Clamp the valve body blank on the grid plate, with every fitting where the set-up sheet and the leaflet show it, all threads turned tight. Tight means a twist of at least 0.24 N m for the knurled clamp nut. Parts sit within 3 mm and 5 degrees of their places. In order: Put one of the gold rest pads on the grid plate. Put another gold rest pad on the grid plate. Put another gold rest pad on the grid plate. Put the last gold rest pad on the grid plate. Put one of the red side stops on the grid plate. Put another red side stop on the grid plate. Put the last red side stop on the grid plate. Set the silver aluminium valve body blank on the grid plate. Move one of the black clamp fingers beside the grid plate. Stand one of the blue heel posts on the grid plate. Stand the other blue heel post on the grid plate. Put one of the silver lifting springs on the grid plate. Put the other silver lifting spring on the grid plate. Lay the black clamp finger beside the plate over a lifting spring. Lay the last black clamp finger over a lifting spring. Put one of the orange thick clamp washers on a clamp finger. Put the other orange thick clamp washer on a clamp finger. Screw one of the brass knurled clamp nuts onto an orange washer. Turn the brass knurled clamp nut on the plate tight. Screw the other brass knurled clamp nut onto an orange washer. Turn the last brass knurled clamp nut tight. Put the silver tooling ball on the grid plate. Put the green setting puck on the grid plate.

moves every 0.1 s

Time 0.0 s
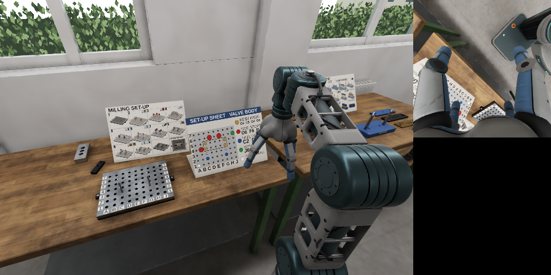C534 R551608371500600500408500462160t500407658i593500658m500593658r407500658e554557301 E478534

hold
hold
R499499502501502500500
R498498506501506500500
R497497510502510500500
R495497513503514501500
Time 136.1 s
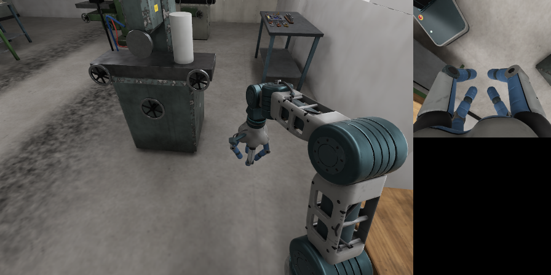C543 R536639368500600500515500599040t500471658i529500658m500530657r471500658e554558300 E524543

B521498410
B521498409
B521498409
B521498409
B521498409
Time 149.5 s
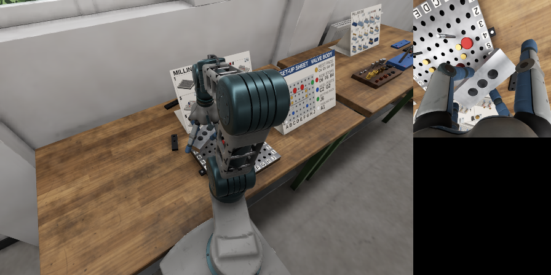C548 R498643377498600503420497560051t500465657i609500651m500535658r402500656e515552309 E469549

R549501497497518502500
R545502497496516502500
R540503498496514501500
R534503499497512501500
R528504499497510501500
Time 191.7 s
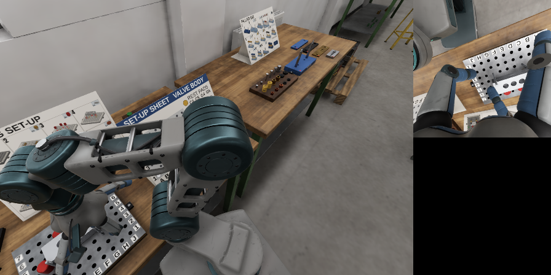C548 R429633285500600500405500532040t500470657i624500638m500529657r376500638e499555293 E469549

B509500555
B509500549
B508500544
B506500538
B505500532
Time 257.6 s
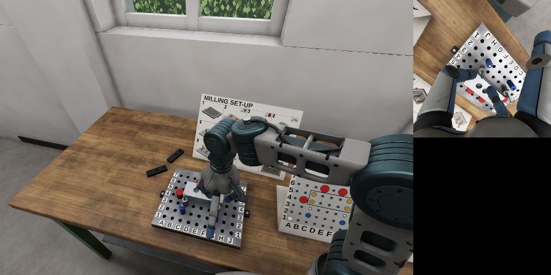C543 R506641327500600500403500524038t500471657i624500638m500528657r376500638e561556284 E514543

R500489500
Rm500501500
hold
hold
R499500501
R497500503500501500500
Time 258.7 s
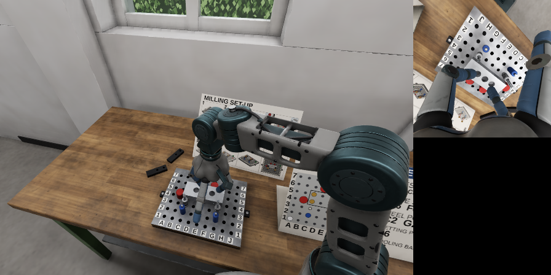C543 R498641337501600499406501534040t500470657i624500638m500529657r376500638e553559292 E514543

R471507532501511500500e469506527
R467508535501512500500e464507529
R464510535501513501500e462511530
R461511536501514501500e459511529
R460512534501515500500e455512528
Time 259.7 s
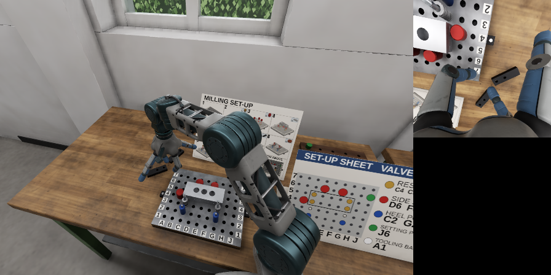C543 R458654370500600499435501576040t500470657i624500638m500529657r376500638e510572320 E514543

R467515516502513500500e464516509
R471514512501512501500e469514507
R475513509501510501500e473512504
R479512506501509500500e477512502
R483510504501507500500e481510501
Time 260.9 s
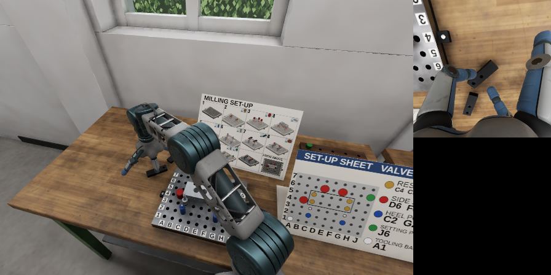C543 R441663376500600500456500590040t500470657i624500638m500529657r376500638e489583324 E514543

R501505500
R501510500
R500512499
R500511500
R500511500
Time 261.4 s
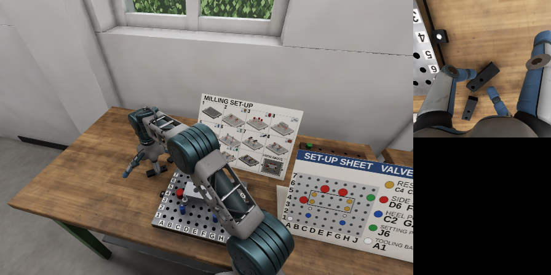C543 R441668376500600500456500590040t500470657i624500638m500529657r376500638e489584325 E514543

R501512500
R500509499
R500506500
hold
hold
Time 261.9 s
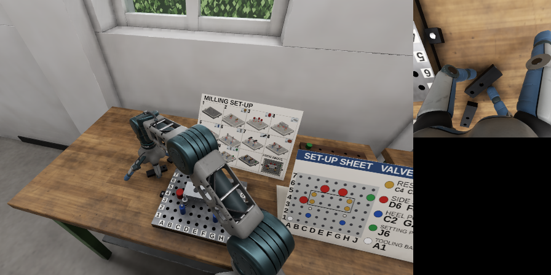C543 R441672376500600500456500590040t500470657i624500638m500529657r376500638e488585325 E514543

hold
Rt500505500m500496500
hold
Rt500505500m500496500
Rt500505500m500496500
Rt500505500m500496500
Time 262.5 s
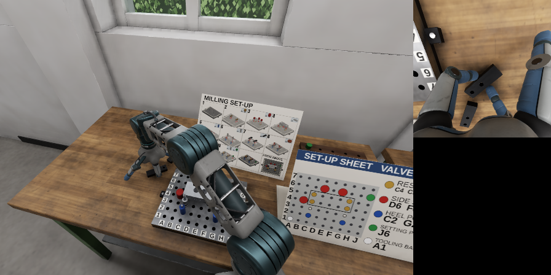C543 R441672376500600500456500590029t500476657i624500638m500525657r376500638e488585325 E514543

Rt500505500m500496500
Rt500501500m500498500
Rt500505497i498500502m500492496r501500501
R500501500t500510494i494500505m500483491r504500504
Rt500515492i493500506m500478488r507500506
Rt500514493i493500505r507500506
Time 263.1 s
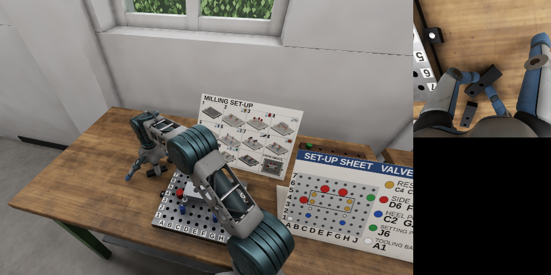C543 R441672376500600500456500590022t500480656i619500642m500521657r379500641e488585325 E514543

Ri493500505r507500505
Ri493500505r507500505
Ri493500505r507500505
Ri493500505r507500505
R500494500i493500504r507500505
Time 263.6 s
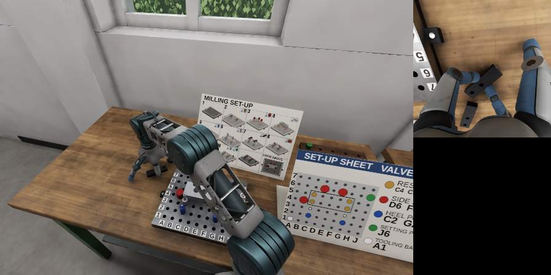C543 R441672376500600500456500590022t500480656i609500649m500521657r390500649e488585325 E514543

R500485500i493500504r507500504
R503475498500503500500i492500504
R507467494500507500500i493500504
R513466491500512500500r504500502
R518471487500518499500
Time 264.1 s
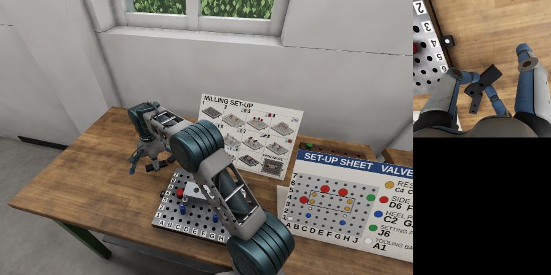C543 R444659374499600500465499594022t500480656i599500655m500521657r397500653e492578322 E514543

R523478483499523499500t500513494i498500501r504500502
R527482480499526500500
R529484479500528500500
R530486478500529500500r502500501
R529487478499529500500
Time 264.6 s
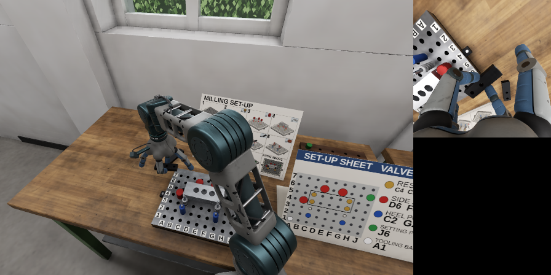C543 R458650364500600501513499599022t500480656i597500656m500521657r401500655e504564311 E514543

R529487478499529500500
R529486478499529499500
R529486478499528499500
R529487479500528500500
R530487479500529500500
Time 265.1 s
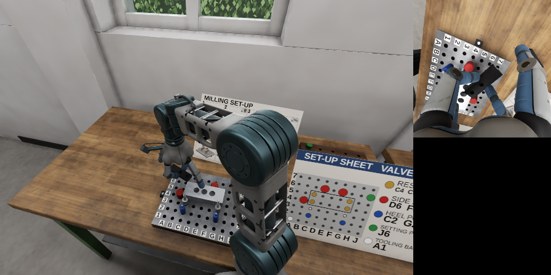C543 R474644352500600501562500578022t500480656i597500656m500521657r402500656e517556298 E514543

R529487478499529499500
R528487478499529499500
R529487478499528500500
R530486478499528500500
R529487479500529499500
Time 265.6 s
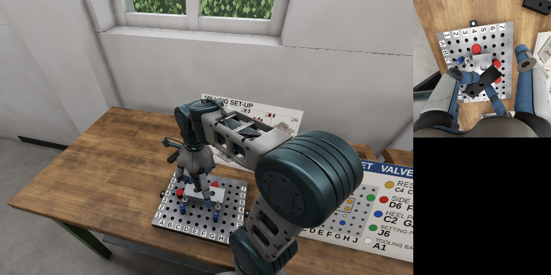C543 R489637340499600501594500535022t500480656i597500656m500521657r402500656e529554282 E514543

R528488479500528499500
R526490480499526500500
R524493483499523500500
R520500486499520499500
R516507488500516499500
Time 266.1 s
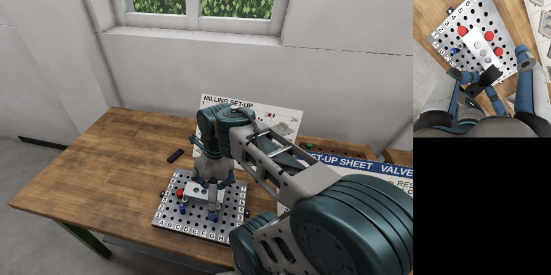C543 R503634331500600500599500489022t500480656i597500656m500521657r402500656e536557267 E514543

R511514491500512499500
R507520495500507500500
R503521498
R501516499
R501509499
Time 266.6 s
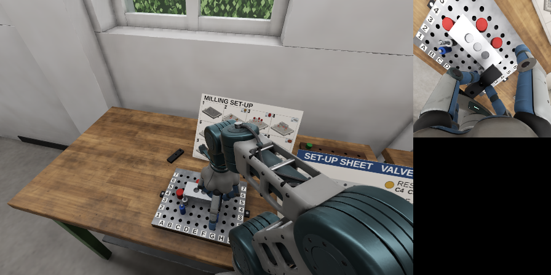C543 R506643328500600500597500477022t500480656i597500656m500521657r402500656e536557265 E514543

R500503500500500500500
hold
hold
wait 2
R501500499
R501502499
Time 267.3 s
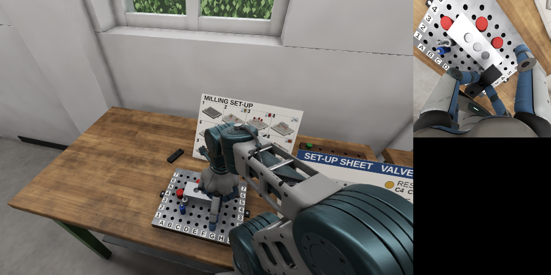C543 R506644328500600500597500477022t500480656i597500656m500521657r402500656e536557266 E514543

R500504500
R500504500
R500504500
R500504500
R500505500
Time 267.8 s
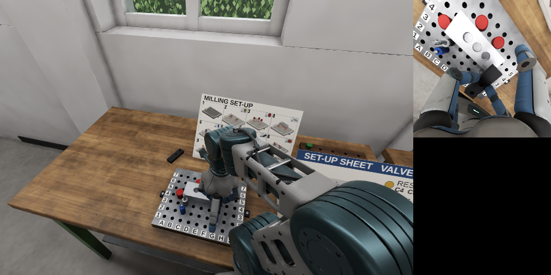C543 R506647328500600500597500477022t500480656i597500656m500521657r402500656e536557267 E514543

R500505500
R500505500
R500505500
R501505500
R501504500
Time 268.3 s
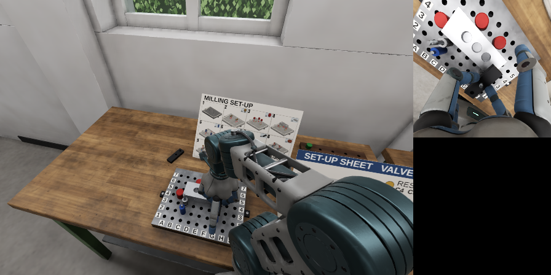C543 R506650328500600500597500477022t500480656i597500656m500521657r402500656e535556268 E514543

R500504500
R500505500
R500505500
R500504500
R500504500
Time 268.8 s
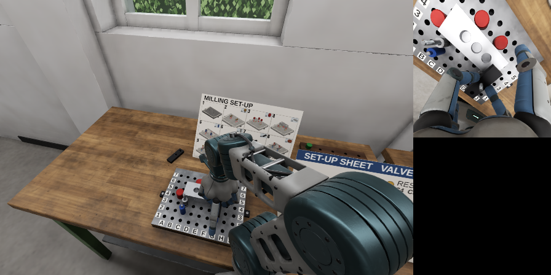C543 R506653328500600500597500477022t500480656i597500656m500521657r402500656e534556269 E514543

R500505501e505498507
R500505501e511498511
R501504500e511499509
Re506500504
hold
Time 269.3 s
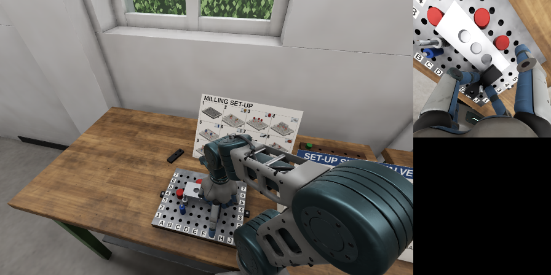C543 R506655328500600500597500477022t500480656i597500656m500521656r402500656e538555273 E514543

hold
Rt500509496m500484492
Rt500503499m500494498
Rt500499500m500501500
Rt500497500m500503500
Rt500497500m500504500
hold
Rt500498500i505500498m500501500r495500498
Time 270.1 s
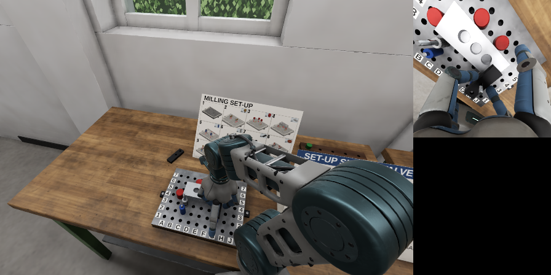C543 R506655328500600500597500477031t500476657i597500656m500526657r402500656e538555273 E514543

Rt500497500i515500491m500501500r485500491
Ri520500487m500501500r485500491
Ri518500488r486500491
R500499500i512500491m500501500r487500490
R500492500i507500494r490500492
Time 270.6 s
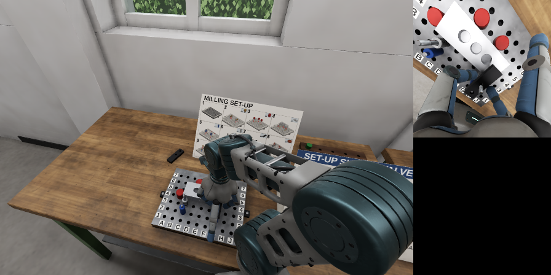C543 R506655328500600500597500477034t500473657i621500641m500527657r381500643e538555273 E514543

R500483500i504500496r493500494
R501478500t500499501
R500478500t500497501m500503501r498500498
R499482502i501500499
R496487505500499500500m500502500
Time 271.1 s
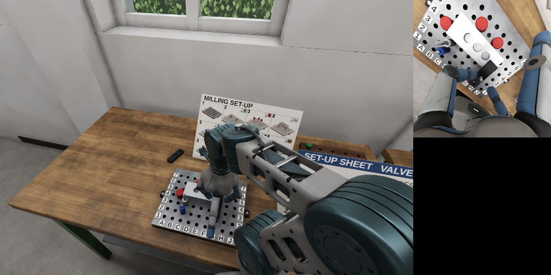C543 R506644328500600501597500478039t500471658i623500639m500529658r376500639e540557268 E514543

R489492512500498500500m500501500
R482494519500498500500
R475495528500498500500
R469497535501498501500
R465501540501499502500
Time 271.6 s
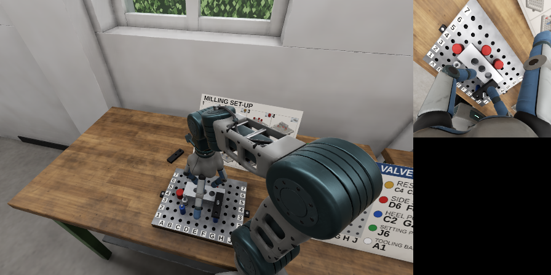C543 R494642342499600501598501481040t500470658i624500638m500529657r376500638e531554281 E514543

R463505542501501502500
R463508542501504502500
R463511542500505502500
R465513543500505502500
R467515545500505501500
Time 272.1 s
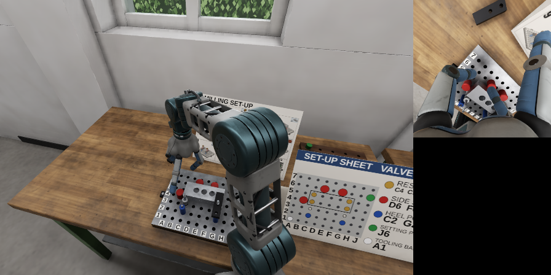C543 R474647365497600499597502474040t500470658i624500638m500529657r376500638e514558305 E514543

R470515546501507500500
R472516547501509500500
R477517548501512499500
R482518547501516499500
R487518540501517499500
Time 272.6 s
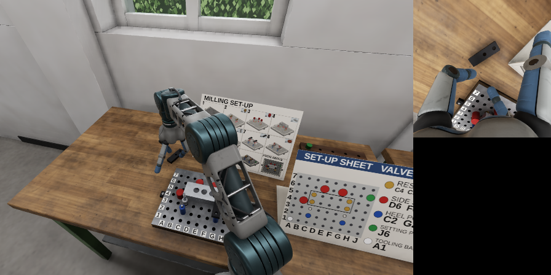C543 R462656389500600499589500454040t500470658i624500638m500529657r376500638e499577326 E514543

R491518534501515500500
R494519525501512500500
R497520517501509500500
R498516509
R499510504
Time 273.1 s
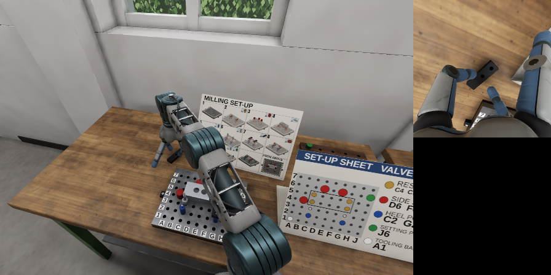C543 R460666399500600499580499440040t500470658i624500638m500529657r376500638e494595336 E514543

R500506501
R500503500
hold
hold
R500504499501501500500
R500508499
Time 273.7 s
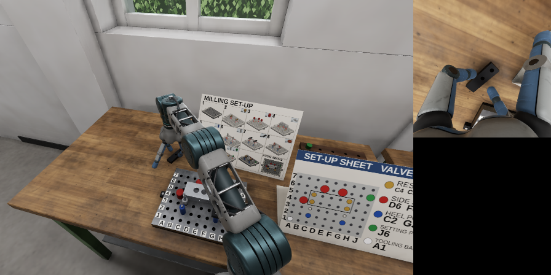C543 R460668399500600500580500440040t500470658i624500638m500529657r376500638e494595336 E514543

R499510499500501500500
R499509500
R500508500
R500505500
R500503500
